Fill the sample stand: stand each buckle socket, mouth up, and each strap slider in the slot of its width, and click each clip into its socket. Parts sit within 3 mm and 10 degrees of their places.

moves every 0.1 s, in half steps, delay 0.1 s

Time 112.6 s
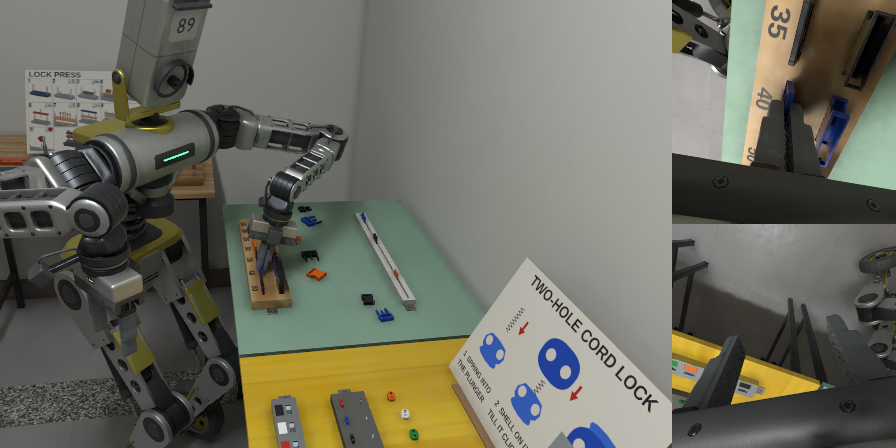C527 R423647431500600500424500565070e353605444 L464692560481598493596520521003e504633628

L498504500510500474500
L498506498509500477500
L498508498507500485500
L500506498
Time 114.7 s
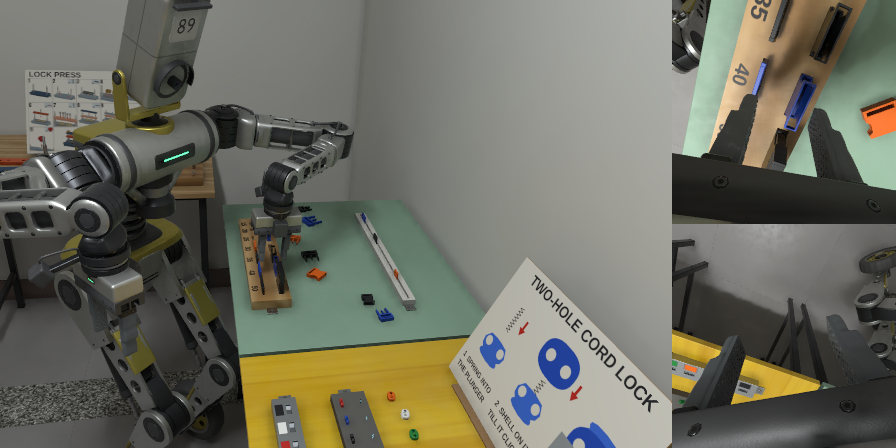C527 R423647431500600500424500565070e353605444 L476683561487599509589508545049e505627625

L616506514536440524500
L604514513536446520500
L588518509531456515500
L562516508525472510500
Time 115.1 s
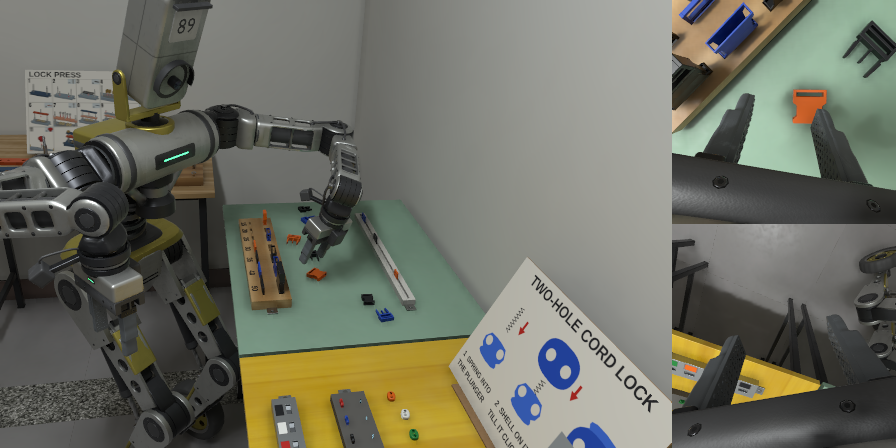C527 R423647431500600500424500565070e353605444 L499685563463590522562506578049e506628621

L538512506516484503500
L516508502508492500500
hold
hold
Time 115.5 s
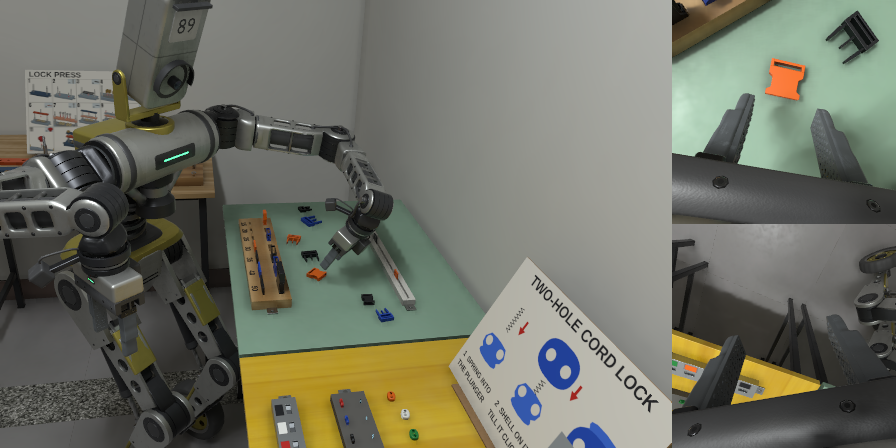C527 R423647431500600500424500565070e353605444 L506687564457586526552500585049e506629617

L500500500
hold
L498506502
L493514505
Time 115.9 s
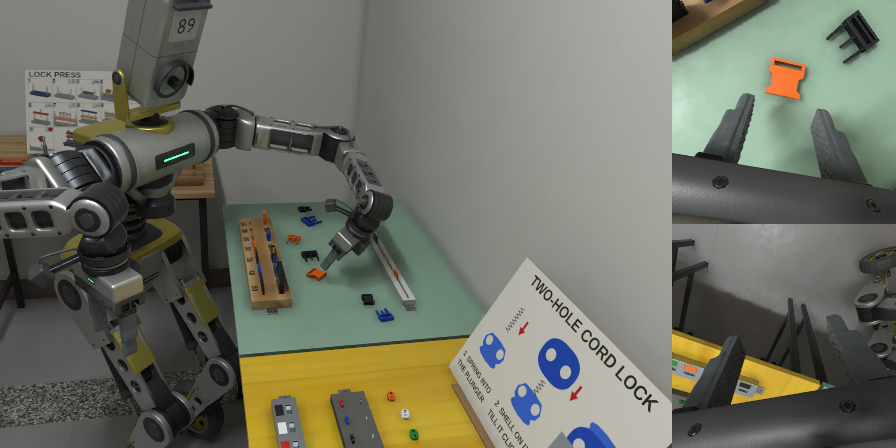C527 R423647431500600500424500565070e353605444 L506687564458587527553500585049e506629617

L488526508
L483536511
L479542512
L479540512
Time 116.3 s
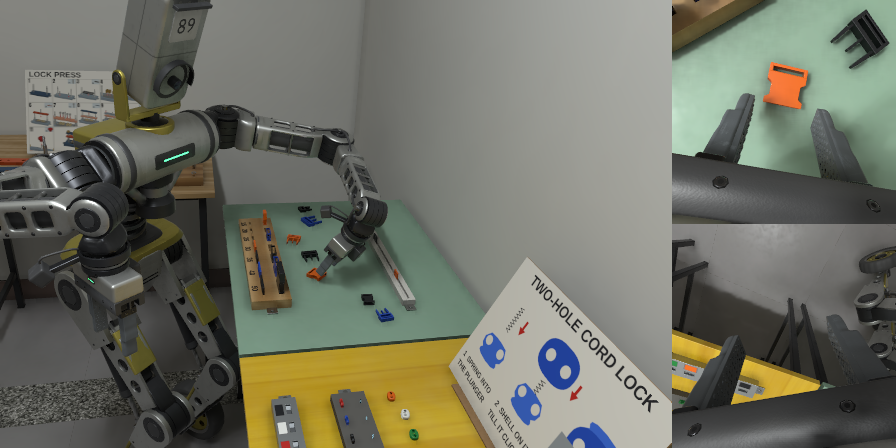C527 R423647431500600500424500565070e353605444 L503694566458587527553500585049e506632619

L486530509
L492518507
L495508503
hold
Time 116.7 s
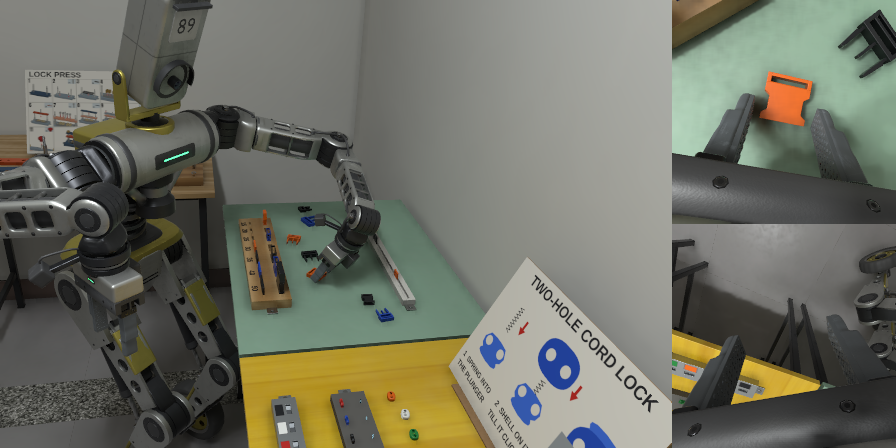C527 R423647431500600500424500565070e353605444 L500698568458587527553500585049e505634621

hold
L500500500500500502460
L500500500500502502460
L500500500500502500460
hold
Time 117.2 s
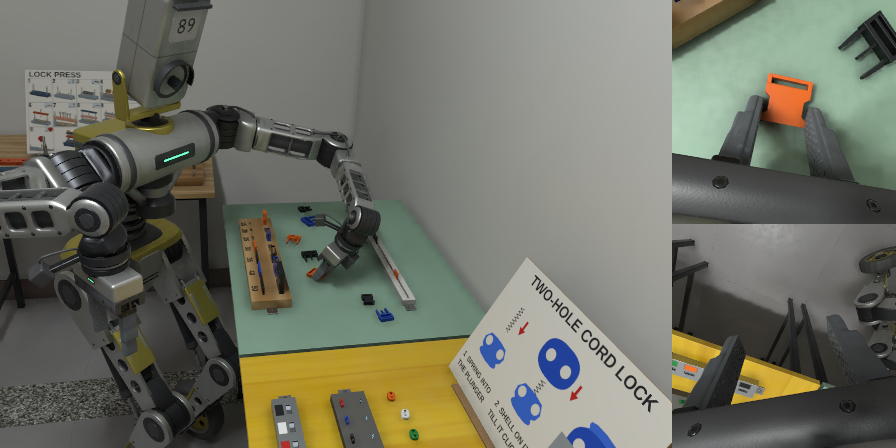C527 R423647431500600500424500565070e353605444 L500699568457586527553500585036e505634621

hold
hold
L502486498e502486500
L505470497
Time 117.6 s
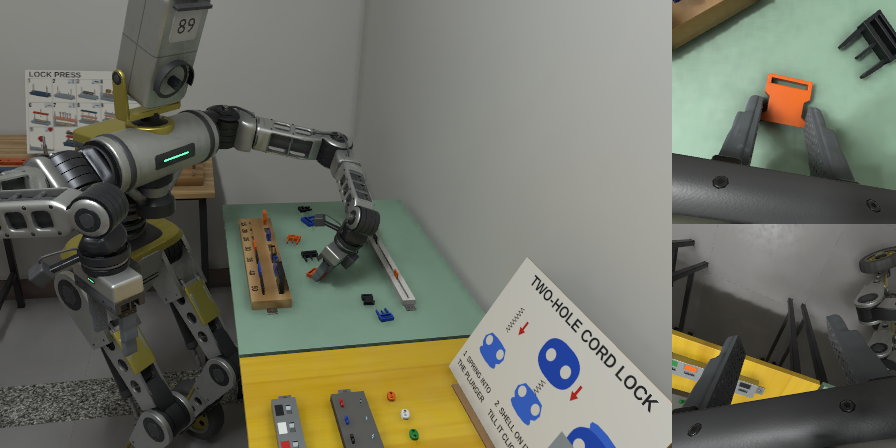C527 R423647431500600500424500565070e353605444 L501698568458586527553500585036e505633620

L503454497496504501500
L500446500490510506500
L488458510480524514500
L476476517469540520500
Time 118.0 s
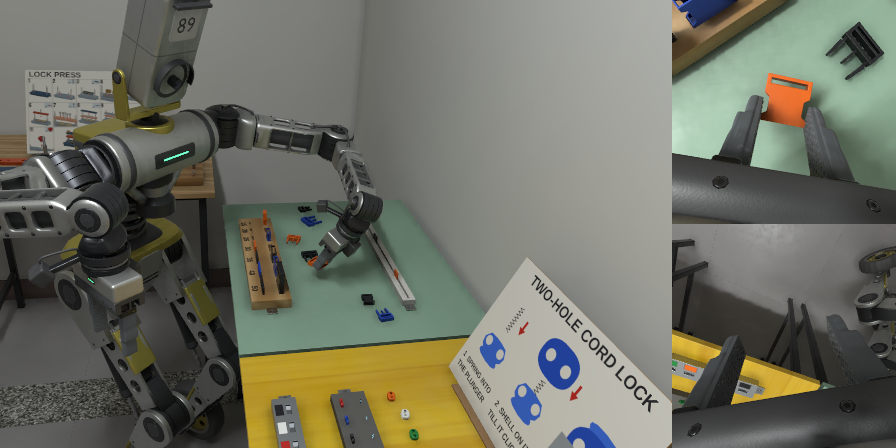C527 R423647431500600500424500565070e353605444 L500688568456587524560509579036e505629624

L464488525454558524500
L457490529441568528500
L450490532432574528500
L449490534429576525500
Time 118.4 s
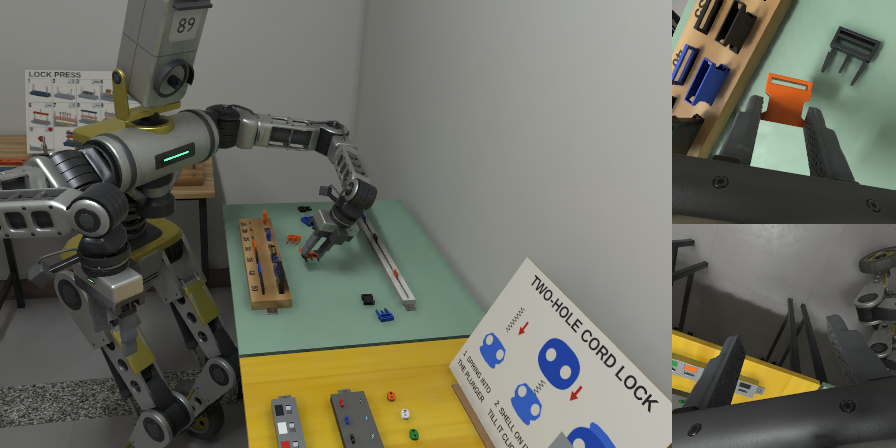C527 R423647431500600500424500565070e353605444 L491685574448585512583546533036e501630637

L449488534427576523500
L449488534424576520500
L449488534421574515500
L449488536420572511500
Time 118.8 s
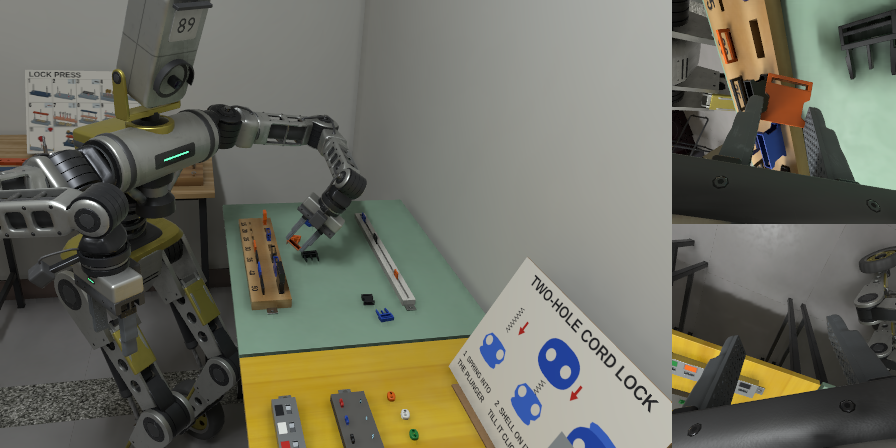C527 R423647431500600500424500565070e353605444 L480683581439579497572555458036e493631651

L449488534418570508500
L452488532419568506500
L457490529426558502500
L464494525436548500500
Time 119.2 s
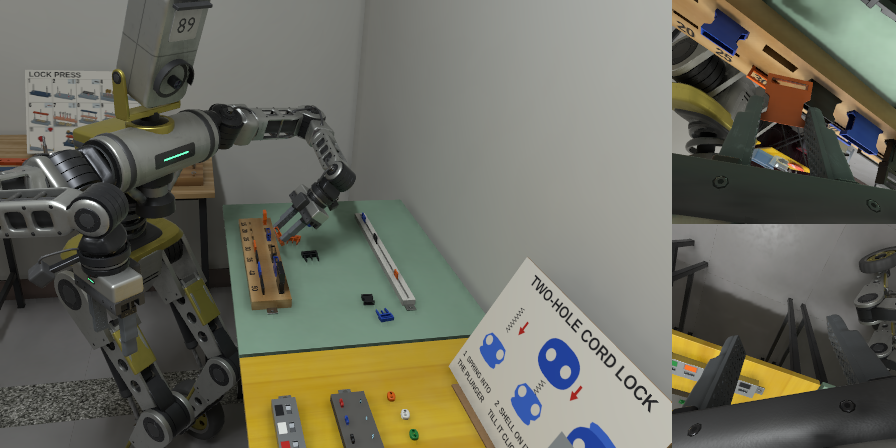C527 R423647431500600500424500565070e353605444 L470681588431571485537517409036e484627663

L475506519453534498500
L485518511471520500500
L492520507486510499500
L498516502
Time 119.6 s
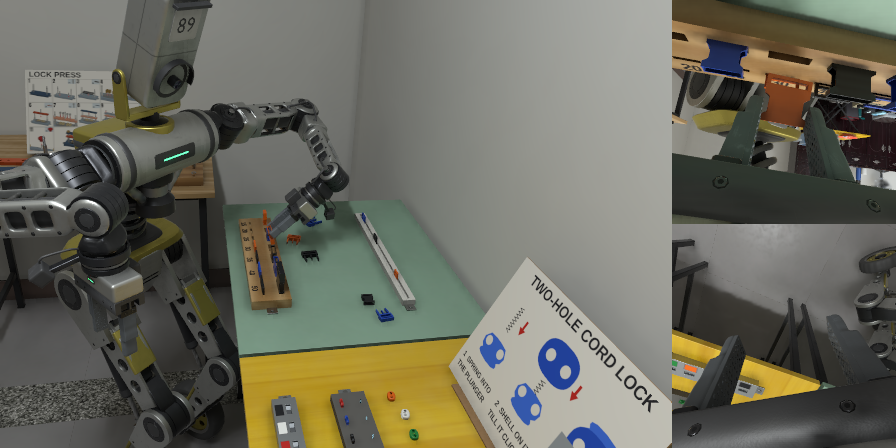C527 R423647431500600500424500565070e353605444 L466683591428567480521493402036e480625666

L500510500
hold
hold
hold
L500504500
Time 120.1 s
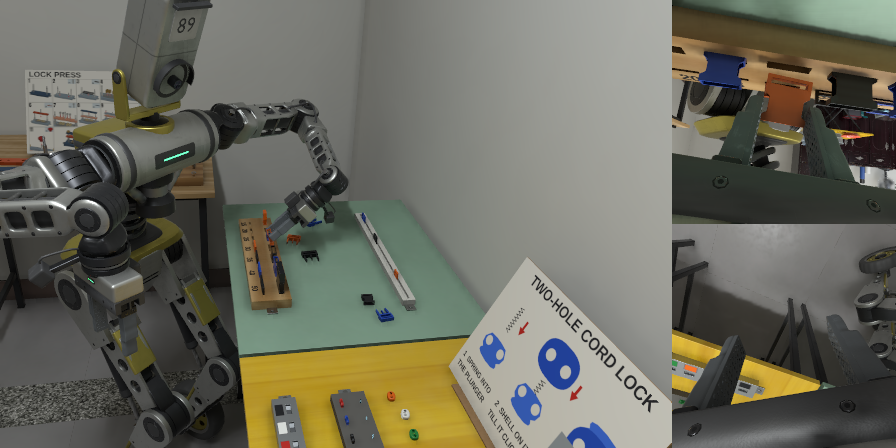C527 R423647431500600500424500565070e353605444 L466684591428567480521493402036e480626666

L500510498500500498500
L500512498
L500510500
L500508502
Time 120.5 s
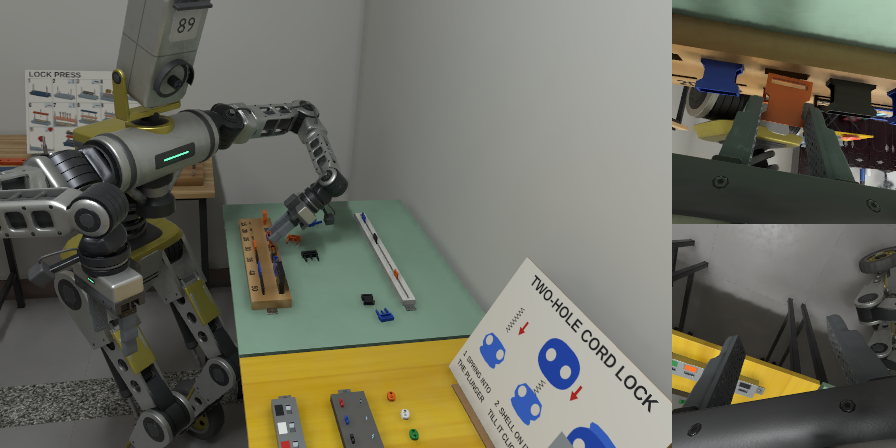C527 R423647431500600500424500565070e353605444 L466686591429568480521493402036e481626666

L498506502
L495502503
L491502504500500502500
L495502503502500511500
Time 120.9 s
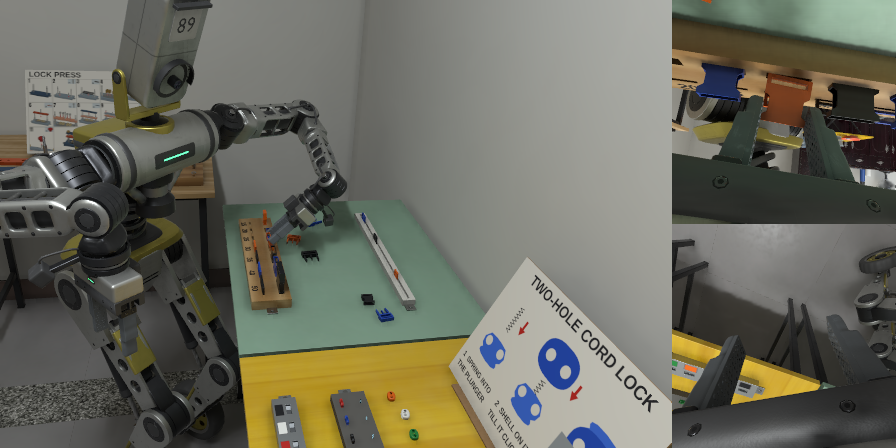C527 R423647431500600500424500565070e353605444 L466687591429567480521493402036e480626666

L502502500502500521500
L504504501502500527500
L506506499503500525500
L504508499504500519500e519514480
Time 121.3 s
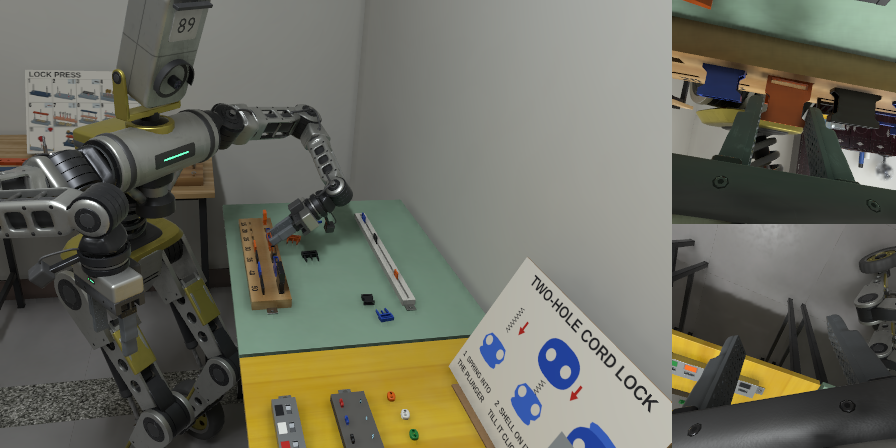C527 R423647431500600500424500565070e353605444 L467688591419555481522498402036e483630663

L504510499502500511500
L502510498501500504500
L500508500
L500506500
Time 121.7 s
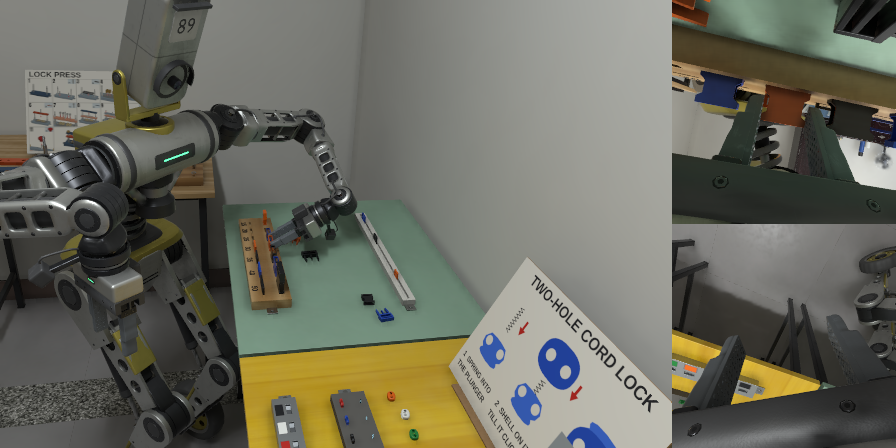C527 R423647431500600500424500565070e353605444 L467690591416551481522500402036e485632661

hold
hold
L500500500
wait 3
L500500500500500500510
L502500500500500500508
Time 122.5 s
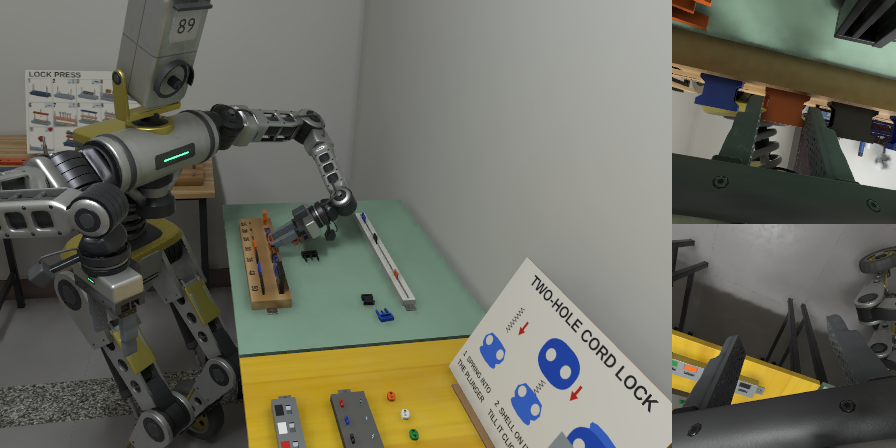C527 R423647431500600500424500565070e353605444 L467690591416551481522500402038e485632661

L510488502
L518476502
L526466502502500498500
L533466499507498497500
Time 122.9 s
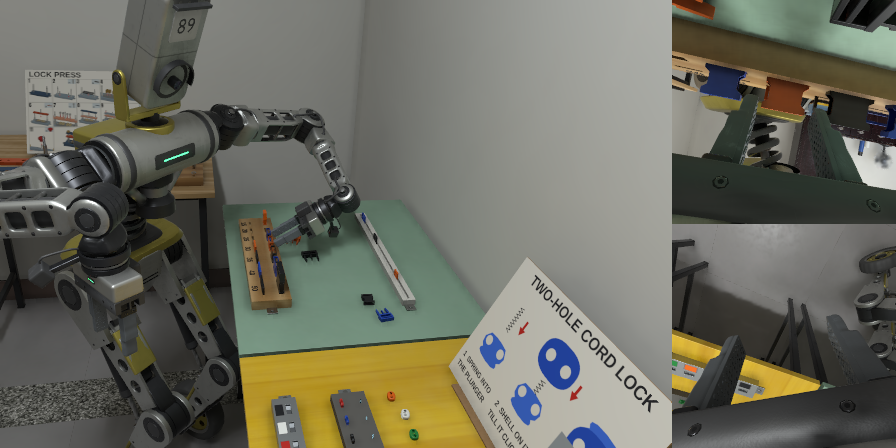C527 R423647431500600500424500565070e353605444 L470686592416551482522501402044e485631661

L541480481522492493500
L550496460538486486500
L565506437557476476500
L583510420569466466495
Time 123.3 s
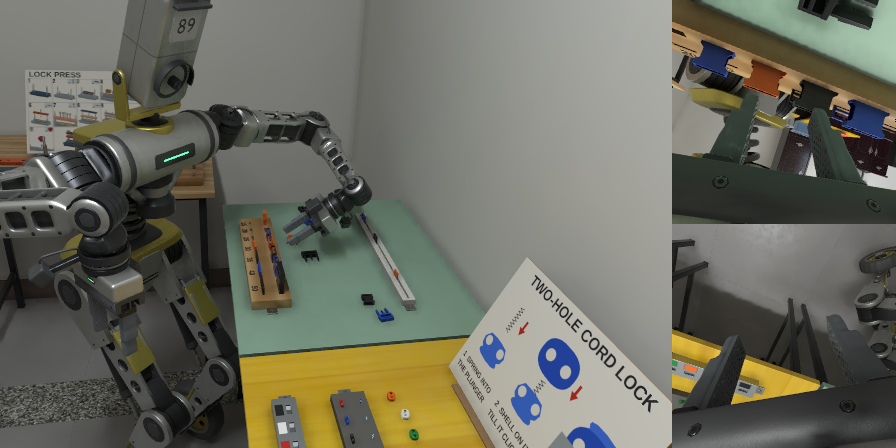C527 R423647431500600500424500565070e353605444 L481684584424564489533523408044e492632653

L594510408577458460500e568498386
L601510404578452454500e564488369
L604508402573446449500e554476358
L604508402568442445500
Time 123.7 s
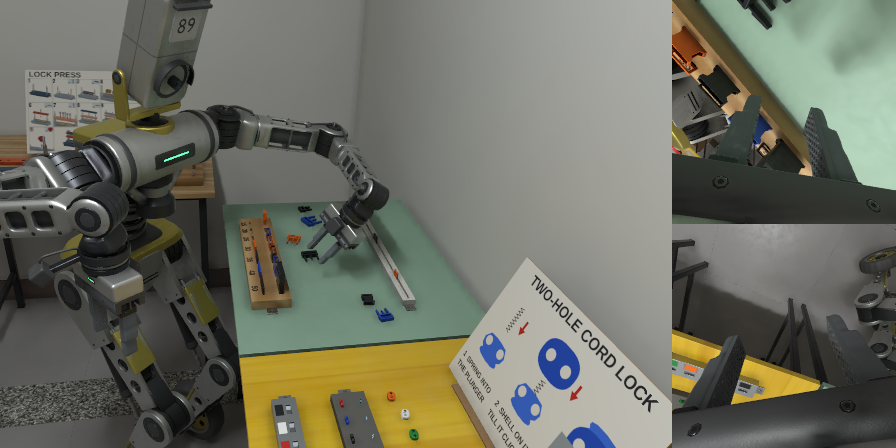C527 R423647431500600500424500565070e353606444 L502685564449586509570547447039e505630626

L605506405561440440500
L603504406555442436500
L592502418544448440500
L577502431534456448500
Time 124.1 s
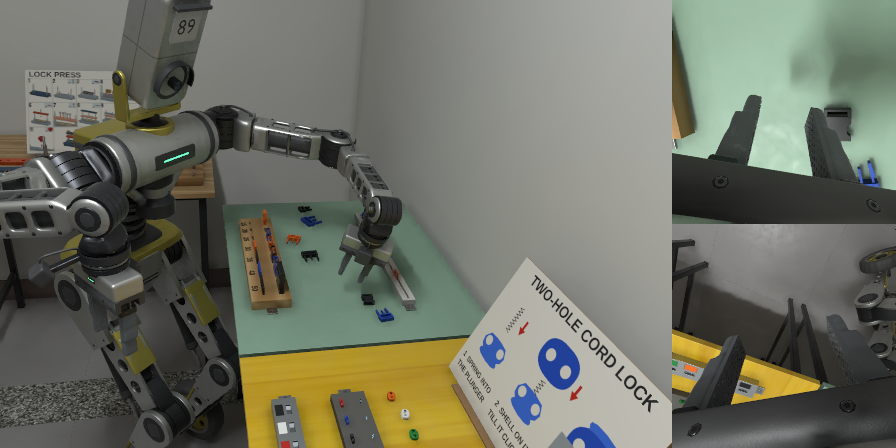C527 R423647431500600500424500565070e354606444 L523686544481593530598521498039e506625593

L554502453521468460500
L533500471512482474500
L517502487505492487500
hold
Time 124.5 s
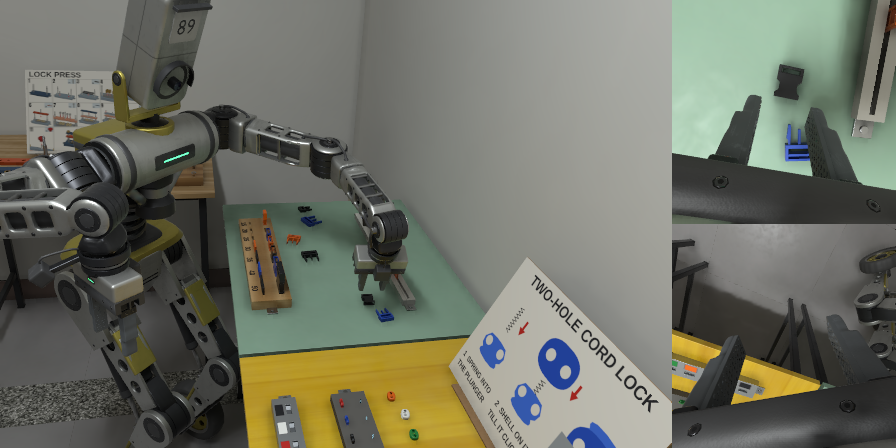C527 R423647431500600500424500565070e354606444 L531686537494592539599500515039e501624579

hold
hold
hold
hold
L499506504
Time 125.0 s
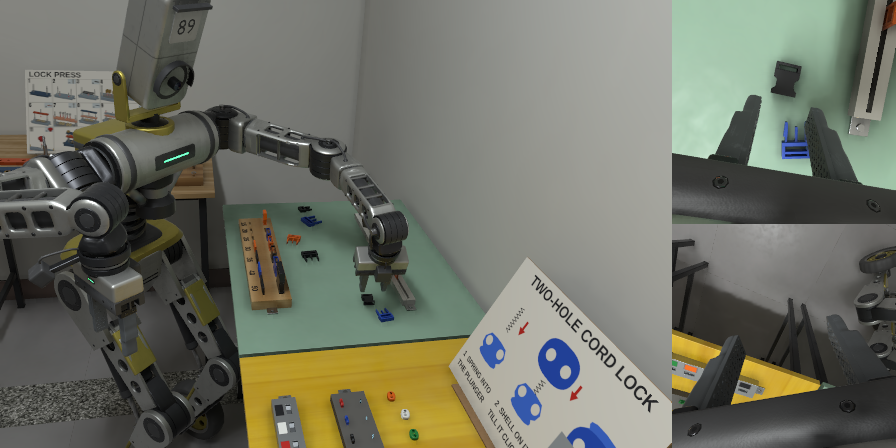C527 R423647431500600500424500565070e354606444 L531686537495592539599499515039e501624579

L499514506
L499528512
L498540516
L498544520
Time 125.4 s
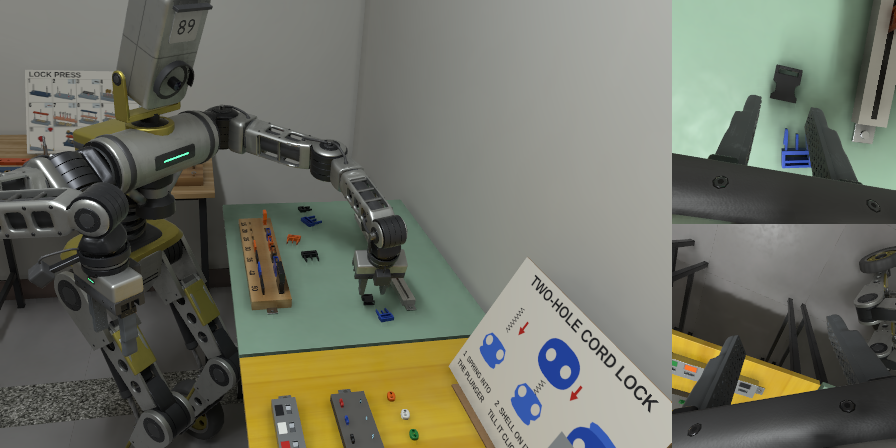C527 R423647431500600500424500565070e354606444 L531691539495592539599500515039e502627581

L498542518
L497532512
L498520508
L499510504
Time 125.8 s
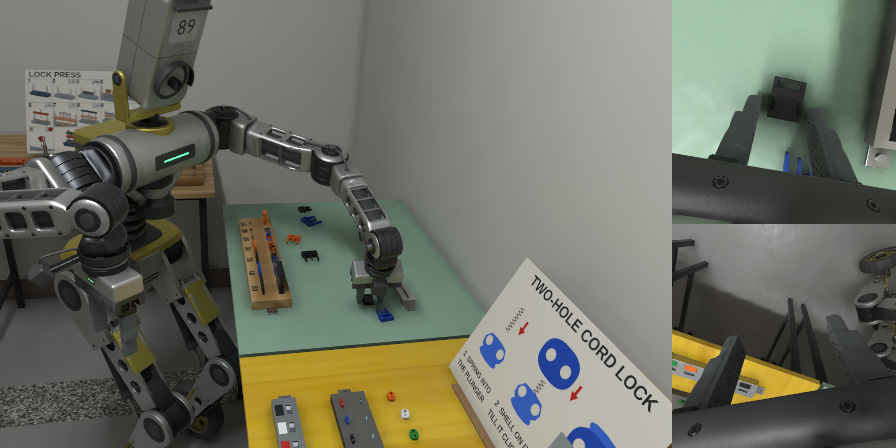C527 R423647431500600500424500565070e354606444 L530698542495592539599500515039e502630583

hold
L500500500
L500498500500500502461
hold
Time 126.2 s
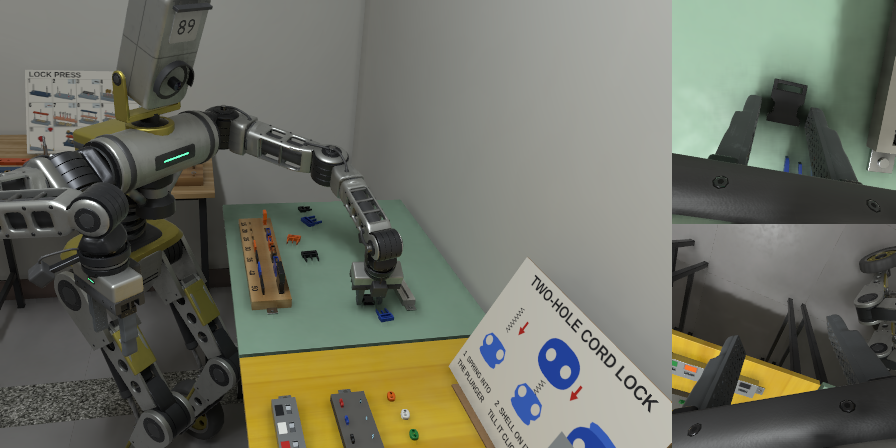C527 R423647431500600500424500565070e354606444 L530699542494592539599500515030e502630584

L500500500
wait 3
L500488498
L500472498
L498454500500502502500
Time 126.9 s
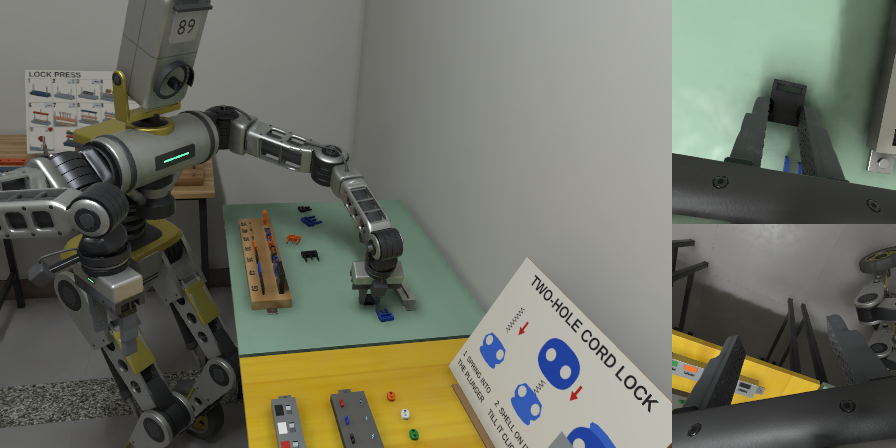C527 R423647431500600500424500565070e354606444 L530697542494592538599500515026e502629584

L491448504499504506500
L475458519493512515500
L458476542487520524500
L441488565478530534500
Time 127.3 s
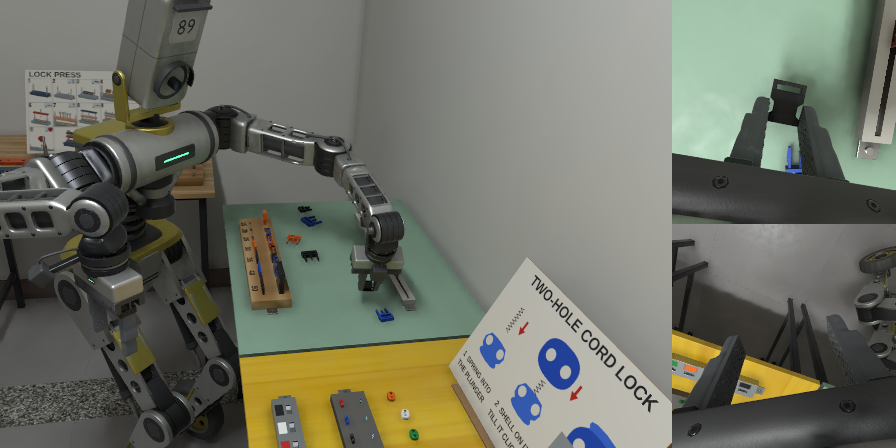C527 R423647431500600500424500565070e354606444 L527688545490593536599508508026e506625594

L425494580470540541500
L414494590466544544500
L409492595461546545500
L407492596457546544500
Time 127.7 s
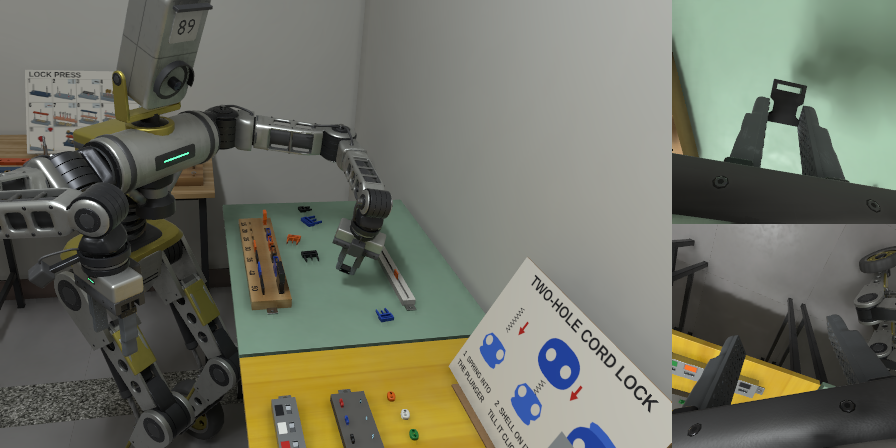C527 R423647431500600500424500565070e354606444 L511686562471594521591533476026e506627623

L407492596454546543500
L407490596450546540500e440498632
L409490596447544535500e430486622
L409490595446542533500
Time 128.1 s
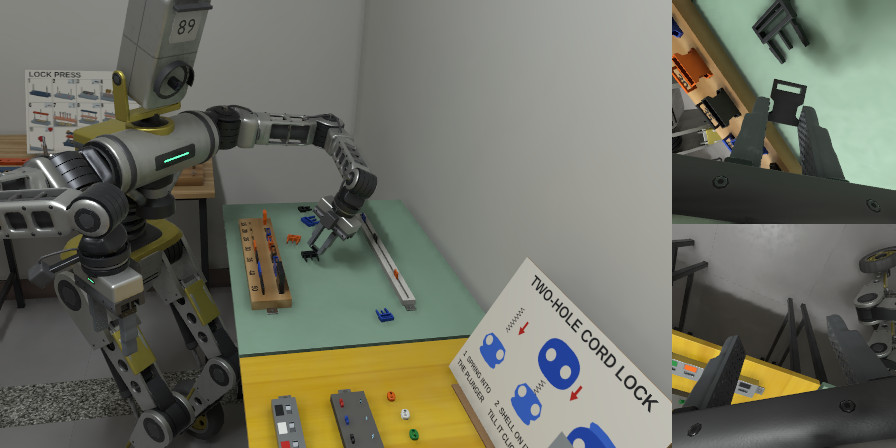C527 R423647431500600500424500565070e353605444 L492684582449586503565540435026e494626651

L409490595442540532500
L411488595440538530500
L414488593441534526500
L425490580446528521500
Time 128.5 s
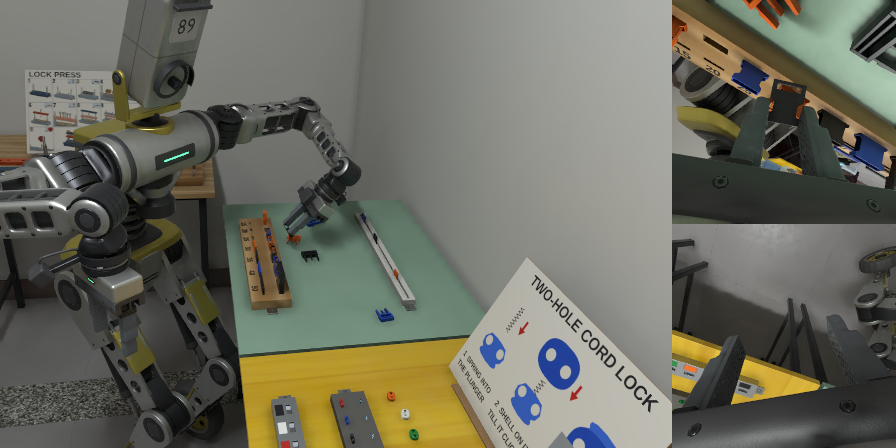C527 R423647431500600500424500565070e353606444 L473682602430571487535518408026e474620671

L441496565456522515500
L461508547469516510500
L477520528480508506500
L489520512491504504500
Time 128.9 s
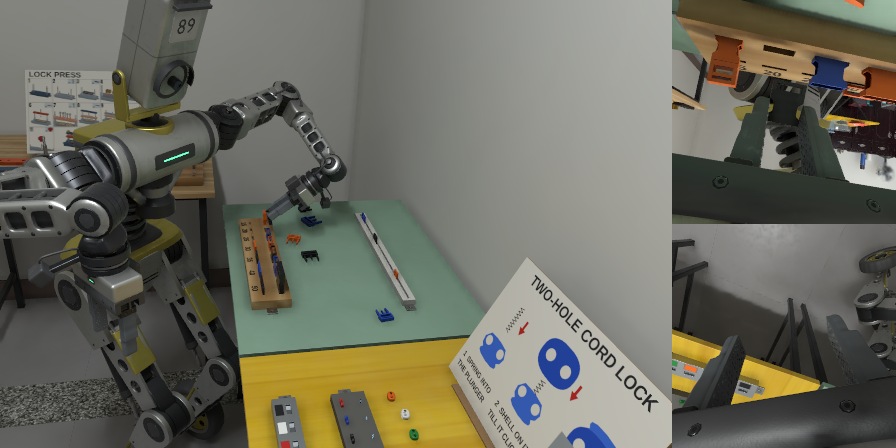C527 R423647431500600500424500565070e353606444 L462682615422558479521493403026e465616676

L497516505
L500510500
hold
L500500500
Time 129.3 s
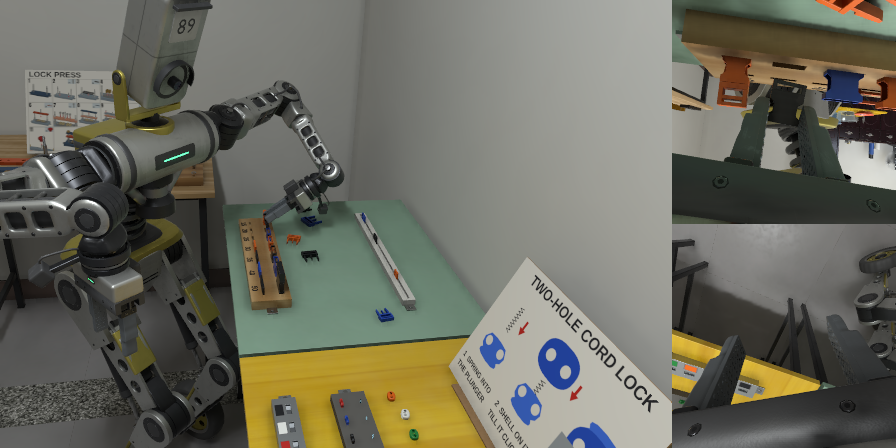C527 R423647431500600500424500565070e353606444 L461685615421557478520491403026e466616676

hold
L500500500
L500506500
L500512500
L500512500
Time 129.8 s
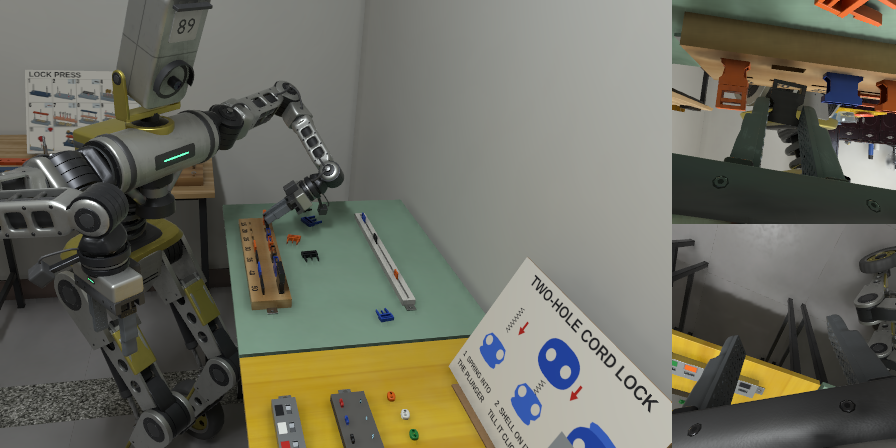C527 R423647431500600500424500565070e353606444 L461686615421557478520491403026e466617676

L500510500
L500506500
L498504500
L493504503
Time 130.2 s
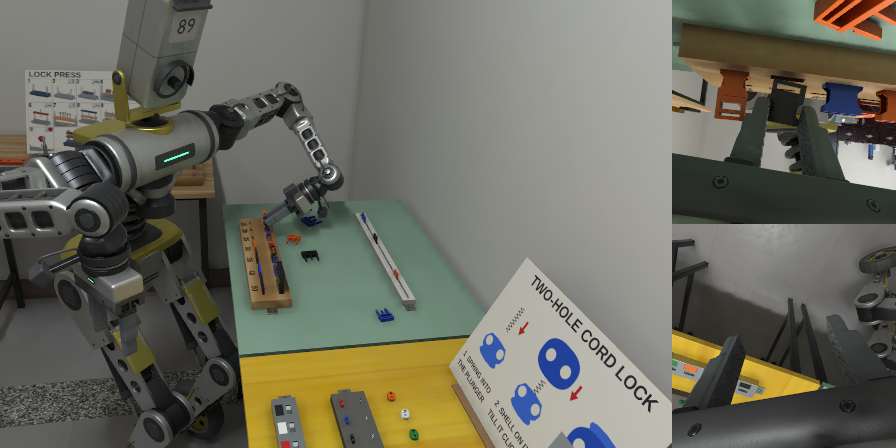C527 R423647431500600500424500565070e353606444 L461687615421557478520491403026e467617675

L491502504500500502500
L497502503502498511500
L500502500505500522500
L502504498506500528500
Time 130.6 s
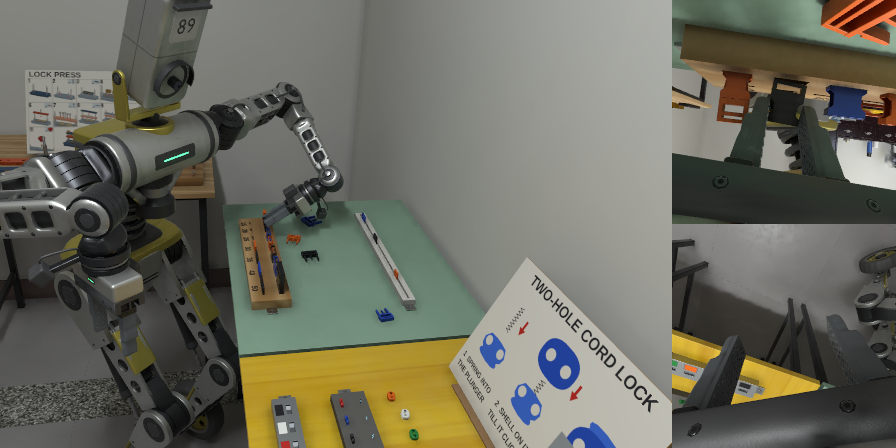C527 R423647431500600500424500565070e353606444 L461688616417552478521494403026e469618674

L504506499505500526500
L502508498504500519500
L502508498503500513500
L500510498
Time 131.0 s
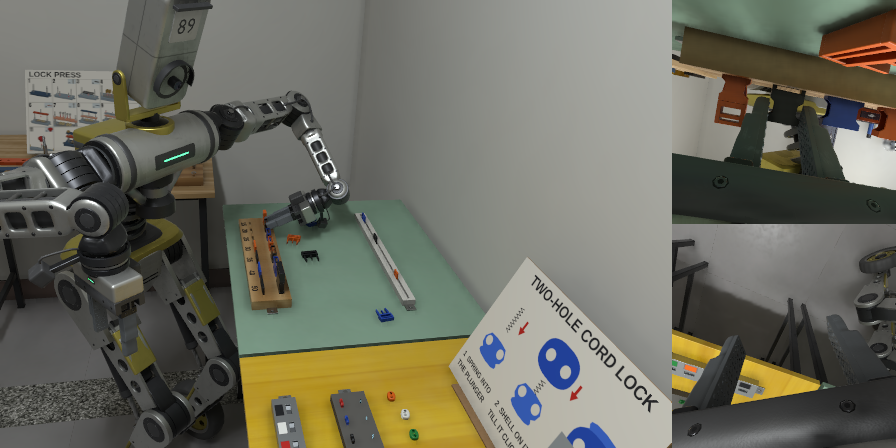C527 R423647431500600500424500565070e353606444 L462689616410540480522500402026e475623671

L500508498
L500506500
hold
hold
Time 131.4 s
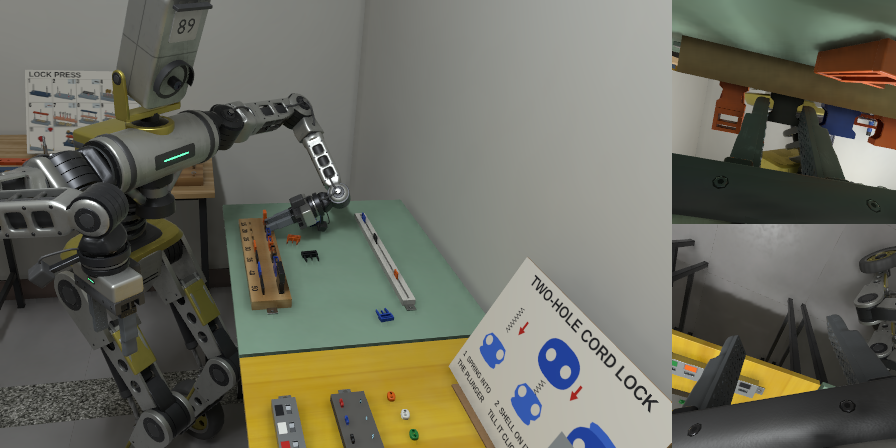C527 R423647431500600500424500565070e353606444 L462691616410539480522500402026e476624670

hold
R501508496500504500460 L500498500500500500510
R500520490500510500460 L500498500500500500508
R501542478500518500465 L508490502
R501560467500526500500 L518480504
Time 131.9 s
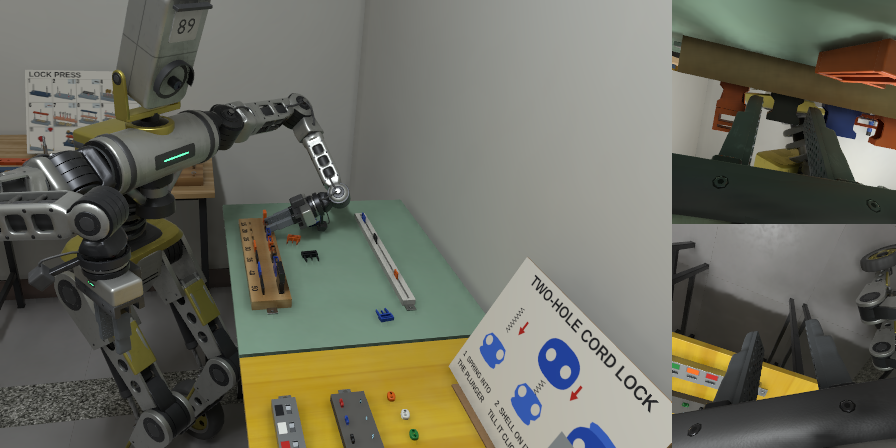C527 R423650430500600500428500569018e354607444 L462690616410539480522500402034e475623670

R503578460500534500500 L528470504
R502588453500540500500e508526493 L534464505502498498500
R502584455500536500500 L538466502510496492500
R500570463500530500500 L544468495520492482500
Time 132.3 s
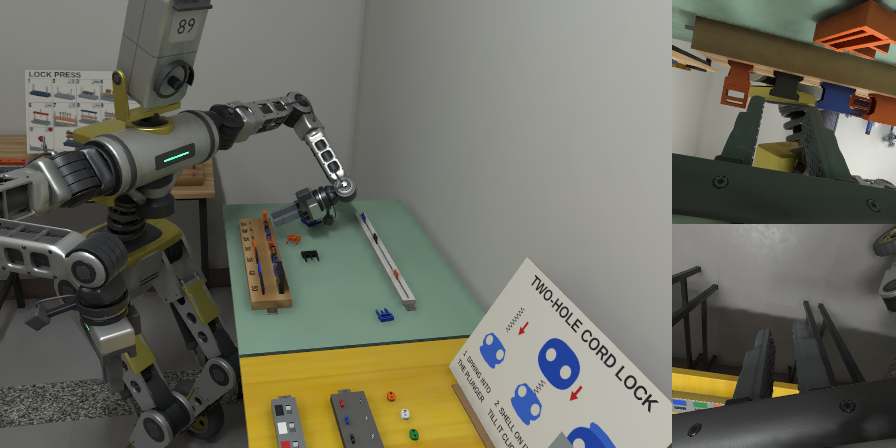C527 R424667421500600500447500585017e356611442 L468684617411541479523501403034e474621671

R501546476498522500500 L562464489533486472500
R501528486498514500500 L581454487541478464536
R500512492 L596444484547470455500
L606438483550464450500
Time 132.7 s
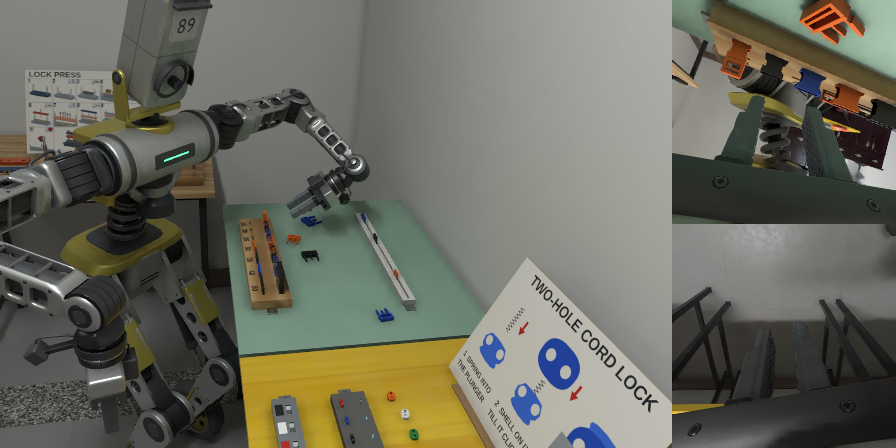C527 R424676416499600500460500592017e358612442 L482675614425564482537518409061e473619672

R500500500 L613434482547458447500
L615434483543454446500
L613432482536452447500
L608432483530452447500
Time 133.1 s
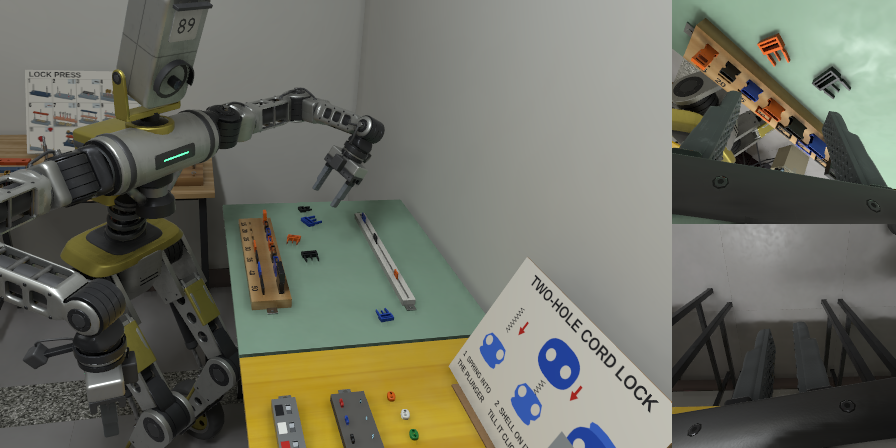C527 R424676416500600500460500592017e357612442 L506661610461592491571524434070e480619667

Re502500500 L595440486523456452500e533488471
L578452489515464458500
L555466492508476471500
L532480495506486483500
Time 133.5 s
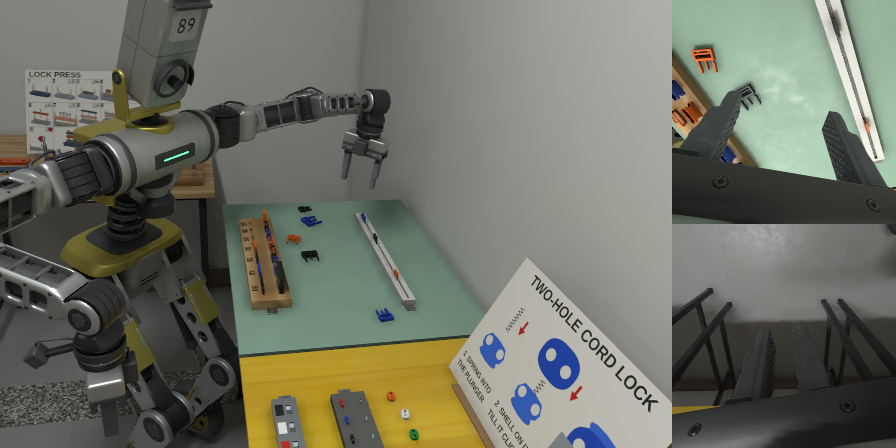C527 R424676416500600500460500592017e357612442 L525649607495600498592504460070e486617662

L515490497
L504498499500498498500
hold
hold
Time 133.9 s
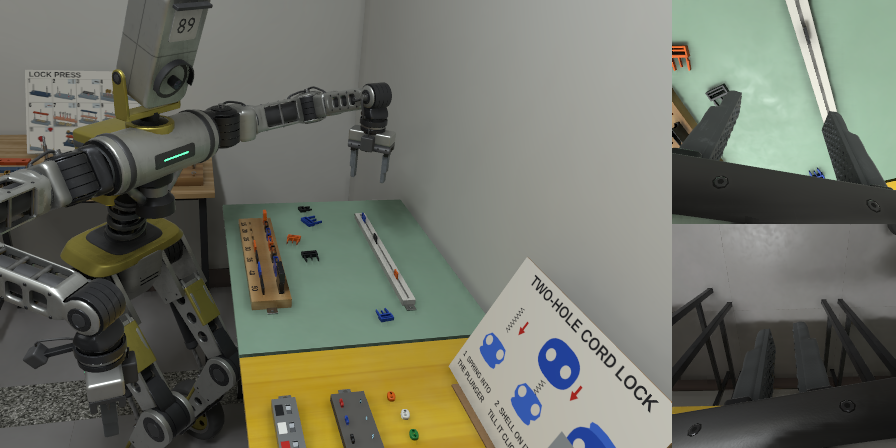C527 R424676416500600500460500592017e357612442 L528647607500600500594500465070e487617661

hold
hold
B500500502
B500500507
B500500514
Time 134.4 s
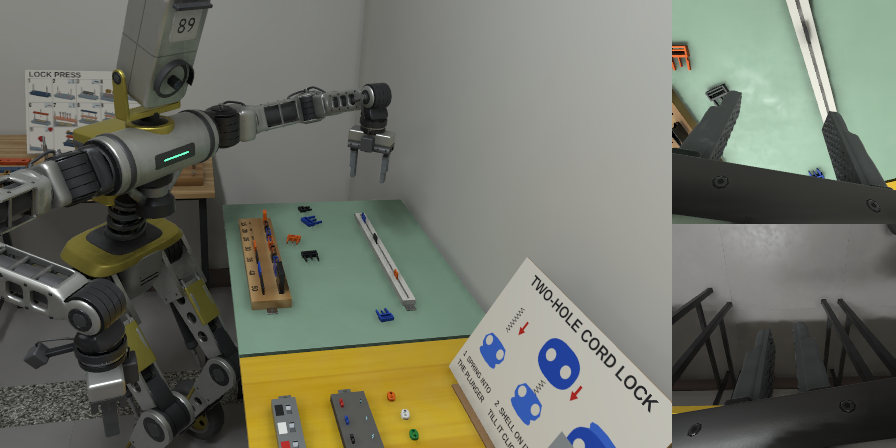C527 R425676416500600500459500591017e358612441 L528647608500600500594500465070e486617661

B500500522
R502500500 L500500502 B500500530
B500500538
R502500500 L500500502 B500500545
